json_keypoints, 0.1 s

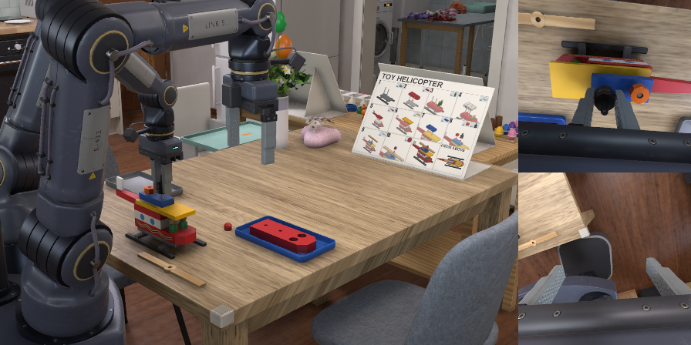R 385 -203 357, 0 0 -100, 0 -100 0, 110. L 400 251 143, 0 0 -100, -25 97 0, 26. Base. Camera -161 -1186 693, 47 82 -32, 87 -50 0
{"right": {"points": [385.7, -203.0, 477.4, 385.4, -138.1, 357.4, 385.5, -268.1, 357.5]}, "left": {"points": [399.7, 251.4, 262.8, 393.9, 273.4, 142.8, 405.5, 229.3, 142.8]}, "base": [0.0, 0.0, 0.000]}

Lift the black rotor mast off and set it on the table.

{"right": {"points": [385.4, -203.2, 477.4, 385.2, -138.3, 357.3, 385.2, -268.3, 357.4]}, "left": {"points": [408.3, 260.4, 272.4, 405.5, 277.8, 152.4, 410.6, 242.9, 152.4]}, "base": [0.0, -0.1, 0.000]}
